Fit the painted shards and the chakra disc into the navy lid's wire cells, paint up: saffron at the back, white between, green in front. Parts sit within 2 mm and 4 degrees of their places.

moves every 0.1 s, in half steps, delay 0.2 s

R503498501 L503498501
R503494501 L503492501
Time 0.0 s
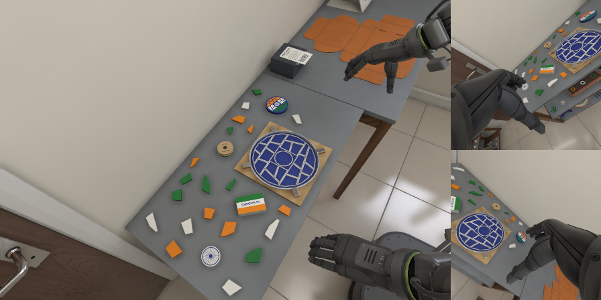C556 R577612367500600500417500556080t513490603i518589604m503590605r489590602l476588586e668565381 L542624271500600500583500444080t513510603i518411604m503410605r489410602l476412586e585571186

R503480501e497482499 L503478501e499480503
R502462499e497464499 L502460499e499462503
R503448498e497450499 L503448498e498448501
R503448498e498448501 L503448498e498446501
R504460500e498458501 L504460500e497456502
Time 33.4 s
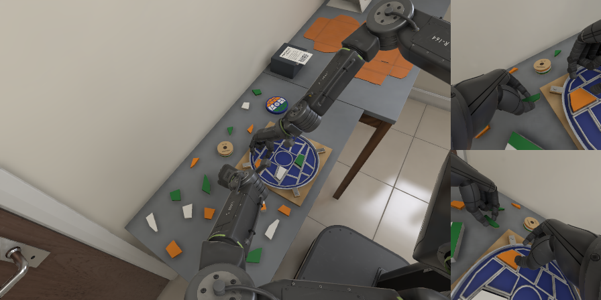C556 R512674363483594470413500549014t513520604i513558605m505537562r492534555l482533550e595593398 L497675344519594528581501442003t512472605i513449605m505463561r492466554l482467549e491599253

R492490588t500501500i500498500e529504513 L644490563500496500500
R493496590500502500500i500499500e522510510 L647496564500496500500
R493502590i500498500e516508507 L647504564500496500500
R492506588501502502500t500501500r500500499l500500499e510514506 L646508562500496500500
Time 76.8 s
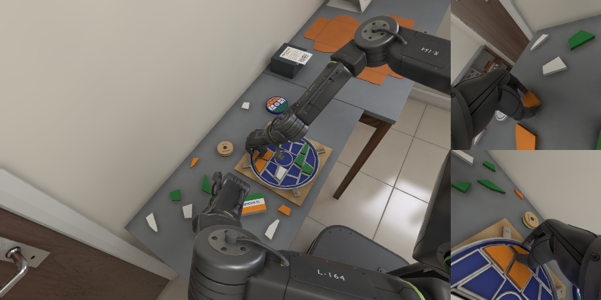C556 R510681365500600500409500541009t512524604i513555606m505537562r492534555l482533549e588604394 L469686305500600500586500550018t512482604i512440605m505463562r492466554l482468550e493591262

R501464513t500492500i500508499 L515452514501506502500e504468502
R501458530t500489500i500511500 L531436533500516500500e508454509
R499458554500498500500 L552430560500530500500e514452527
R498464575500496500500 L571440586500540500500e518462543
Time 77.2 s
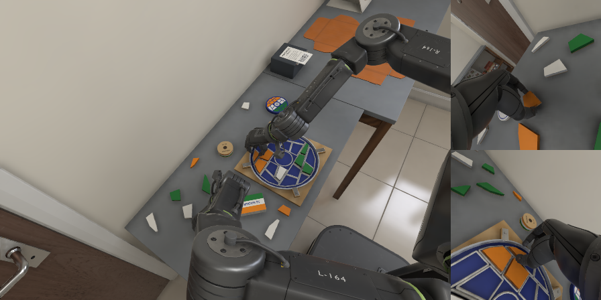C556 R510678366500600500409500541016t512519604i513559605m505537562r492534555l482533550e589601395 L470682307500600500587500549018t512482604i512440605m505463561r492466554l482468550e493586262

R494476596500494500500 L589458608500550500500e525476566
R494486608500492500500 L601476619500556500500e532490581
R494492612500492500500 L607490627500560500500e537500590
R495496614500492500500 L609496629500562500500e542506591
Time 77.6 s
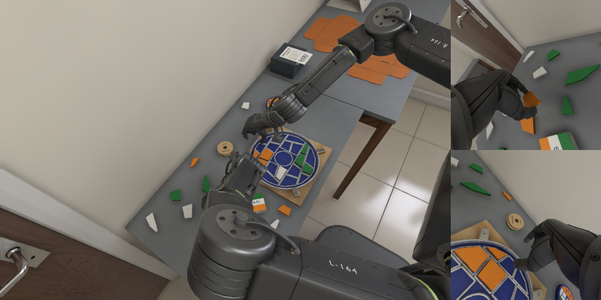C556 R509672379500600500408500539025t512513604i513566605m505537562r492534555l482533550e595597398 L482673321500600500596500528018t512482604i512440605m505463561r492466554l482468550e497581271

R495496614500492500500 L609498629500562500500e546512589
R494498615 L610500628500562500500e551516586
R494500615501494502500 L610504628502562499500e549530578
R494504612501494502500 L609508626502562499500e541550566
